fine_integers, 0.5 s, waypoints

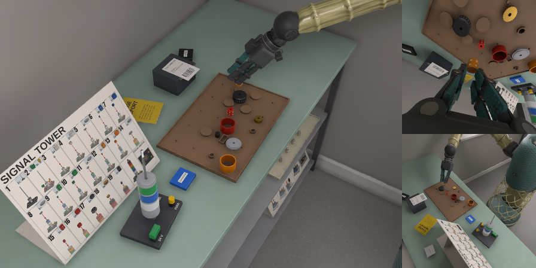R 832 -256 167, 51 33 -79, -54 84 0, 20. Base. Camera 307 757 1122, 37 -57 -74, -84 -54 0
83178,-25582,16711,-6986,24063,2383,1959,0,0,0

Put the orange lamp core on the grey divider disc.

82588,-7524,25074,-4576,24589,1667,1112,3,7,2
